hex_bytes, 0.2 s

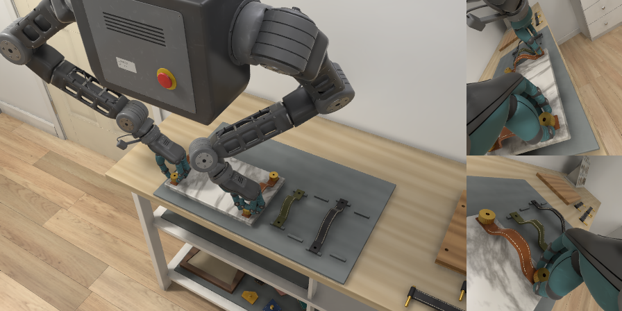R -21 1038 889, 0 100 -1, 97 0 -26, 22, tips 15 28 125, 24 64 126, 6 65 126, -10 40 66. L -238 1038 1024, 1 100 1, -94 1 35, 21, tips 15 -29 124, 24 -64 125, 6 -66 125, -10 -40 66. Base. Camera 1094, -4 69 73, 100 6 0

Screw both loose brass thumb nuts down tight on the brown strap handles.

800800800800800831F1980E8657DF7F57D27F48007CC7EF8008047E87FF8047FE800803819F1D8067DC7FA7F780F7F58008127F98008007EC800800800
